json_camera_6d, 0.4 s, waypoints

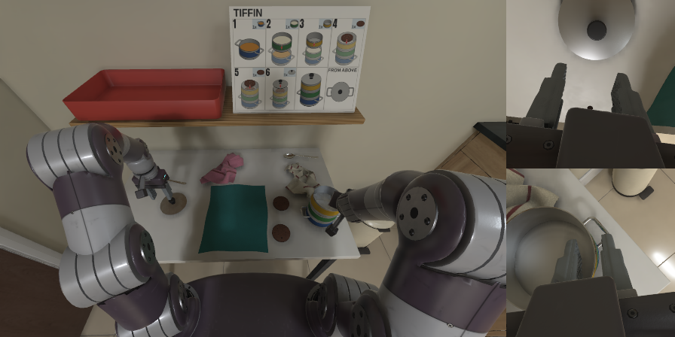R 311 124 649, 32 16 93, 86 37 -36, 24. L -343 100 708, 0 68 74, 100 0 0, 50. Base. Head 0 48. Camera 709, 0 -67 -74
{"right": {"position": [0.311, 0.124, 0.649], "rotation": [0.403, -0.915, 0.022, 0.858, 0.369, -0.357], "gripper": 0.024}, "left": {"position": [-0.343, 0.100, 0.708], "rotation": [-0.002, -0.737, 0.676, 1.000, -0.005, -0.002], "gripper": 0.050}, "base": [0.000, 0.000, 0.000], "head": [-0.001, 0.838]}

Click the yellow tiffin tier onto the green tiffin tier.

{"right": {"position": [0.310, 0.120, 0.645], "rotation": [0.408, -0.912, 0.033, 0.859, 0.371, -0.354], "gripper": 0.027}, "left": {"position": [-0.343, 0.101, 0.708], "rotation": [-0.002, -0.737, 0.676, 1.000, -0.005, -0.002], "gripper": 0.050}, "base": [0.000, 0.000, 0.000], "head": [-0.002, 0.838]}
